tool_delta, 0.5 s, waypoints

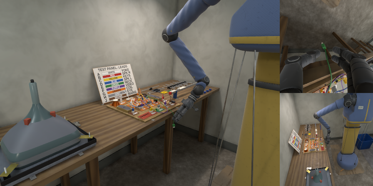R 271 557 1177, -60 78 -20, -29 -44 -85, 35, tips 0 -30 176, 15 28 178, -15 28 178. Base. Camera 1232, 0 29 96, 100 0 0

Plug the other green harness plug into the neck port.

R498499507500500500499m500500500 B500500500
